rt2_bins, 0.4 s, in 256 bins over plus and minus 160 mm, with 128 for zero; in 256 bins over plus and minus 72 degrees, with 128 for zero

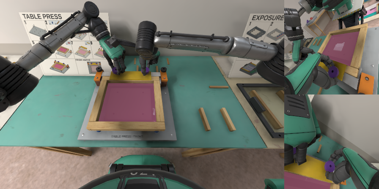R 526 -15 105, -1 1 -100, 98 -20 -1, 34, tips 15 22 124, 24 72 125, 5 71 125, -10 43 56, -22 42 51. L 529 125 103, 0 1 -100, 64 76 1, 34, tips 15 -22 125, 24 -71 125, 6 -71 125, -10 -43 56, -22 -42 51. Base. Head 0 46. Camera 143 0 442, 58 0 -82, 0 -100 0

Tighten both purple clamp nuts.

0 128 127 128 128 128 199 135 128 123 128 128 133 128 129 133 128 128 126 130 128 126 130 128 129 128 128 127 198 133 128 133 128 128 122 128 128 123 128 128 128 130 129 130 130 128 128 128 128 128
